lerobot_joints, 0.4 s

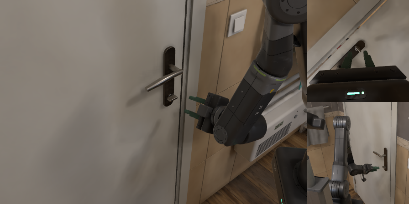R joints -4 39 124 57 -61 -67, 444 -170 948, 65 -69 -32, 26 60 -76, 34. Torso joints 452. Camera 456 583 1593, 11 -76 -64, -99 -13 -1
{"j1.pos": -4.4, "j2.pos": 39.4, "j3.pos": 124.3, "j4.pos": 56.7, "j5.pos": -61.5, "j6.pos": -67.3, "grip.pos": 31, "t1.pos": 451.6}

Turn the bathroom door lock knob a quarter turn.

{"j1.pos": -7.0, "j2.pos": 54.1, "j3.pos": 122.4, "j4.pos": 54.1, "j5.pos": -80.9, "j6.pos": -80.1, "grip.pos": 28, "t1.pos": 451.6}
